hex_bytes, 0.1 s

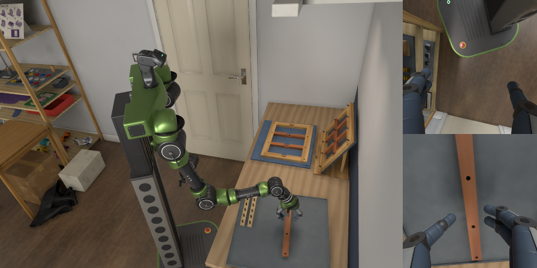R 280 1347 984, -1 100 0, -96 -1 28, 48, tips 0 -33 145, 12 32 146, -12 32 147. L -282 1521 1439, 7 100 -2, -96 7 26, 126, tips 0 75 145, 12 -74 147, -12 -74 147. Base. Camera 2205, -8 60 80, 99 13 0

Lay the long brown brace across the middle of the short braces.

81481287C800800800A518008107FE8007EE8008007DF801800800800800800800000800800800800800800800800800800800800
